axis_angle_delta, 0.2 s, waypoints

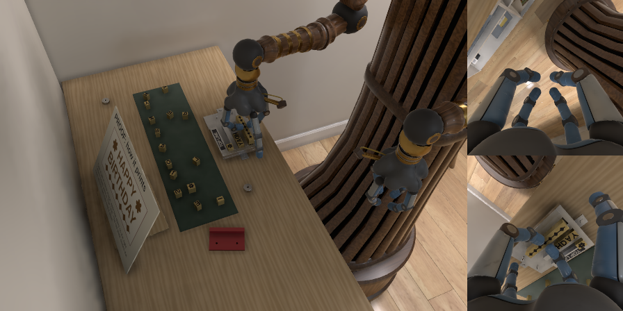R 407 -165 859, 0 0 -100, 100 -7 0, 11, tips 0 -15 164, 115 0 177, -1 15 164, -115 0 177. L 176 240 874, 0 0 -100, -1 -100 0, 34, tips 0 27 179, 27 0 179, 0 -27 178, -27 0 179. Base. Camera 826 639 1844, -27 -57 -78, -91 42 0

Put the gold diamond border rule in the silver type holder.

right position: 0.0 0.0 -0.1; gripper: 0.0; thumb: 0.0 1.1 -0.9; index: 0.0 0.0 0.0; middle: 0.2 -1.8 -1.4; ring: 0.0 0.0 0.0
left position: 0.0 0.0 0.0; gripper: 3.4; thumb: 0.0 0.0 0.0; index: 0.0 0.0 0.0; middle: 0.0 -0.1 0.0; ring: 0.0 0.0 -0.1
base: 0.0 0.0 0.0
